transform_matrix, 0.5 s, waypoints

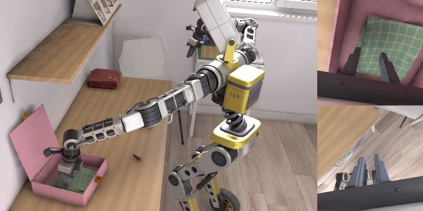R 394 -248 251, 30 2 -95, 6 -100 0, 18. L 268 751 53, 14 6 -99, 47 -88 2, 38. Base. Camera -556 1301 1002, 51 -68 -53, -78 -63 6
right matrix: 0.953 0.058 0.297 0.394 0.054 -0.998 0.022 -0.248 0.298 -0.005 -0.955 0.251; gripper: 0.018
left matrix: 0.870 0.474 0.138 0.268 0.471 -0.880 0.056 0.751 0.148 0.016 -0.989 0.053; gripper: 0.038
base: 0.000 0.000 0.000

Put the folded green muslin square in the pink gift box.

right matrix: 0.953 0.058 0.297 0.394 0.054 -0.998 0.022 -0.248 0.298 -0.004 -0.955 0.251
left matrix: 0.870 0.475 0.134 0.266 0.470 -0.880 0.066 0.755 0.149 0.005 -0.989 0.019
